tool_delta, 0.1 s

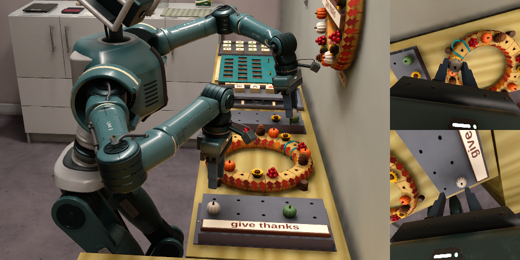R 53 649 1105, 0 100 0, -33 0 -95, 46. L 296 631 1476, 17 98 -11, -52 0 -85, 31. Base. Camera 769, 0 43 90, 100 0 0

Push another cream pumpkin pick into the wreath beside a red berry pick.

R501518516500500500500 L522519515499500505469 B500500500
